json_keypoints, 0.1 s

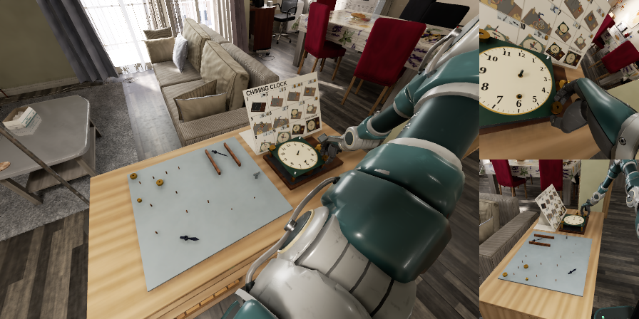R 182 -695 88, -1 1 -100, 60 -80 -1, 30, tips 14 24 124, 24 70 126, 6 69 125, -10 39 64, -21 39 59. Base. Head -49 47. Camera 103 -66 645, 45 -51 -73, -75 -66 0
{"arm": {"points": [183.5, -696.2, 207.6, 167.2, -675.2, 87.9, 197.2, -715.6, 87.3], "thumb": [14.3, 24.2, 124.0], "index": [23.7, 69.7, 125.9], "middle": [6.2, 69.3, 125.0], "ring": [-9.5, 38.9, 63.6], "little": [-21.2, 39.0, 58.6]}, "base": [0.0, 0.0, 0.000], "head": [-0.849, 0.822]}

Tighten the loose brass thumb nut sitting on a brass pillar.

{"arm": {"points": [183.4, -696.4, 207.0, 168.7, -676.8, 86.9, 198.3, -717.3, 87.1], "thumb": [14.3, 24.1, 124.0], "index": [23.7, 69.3, 125.9], "middle": [6.2, 68.8, 124.9], "ring": [-9.6, 39.2, 64.4], "little": [-21.3, 39.3, 59.9]}, "head": [-0.847, 0.822]}
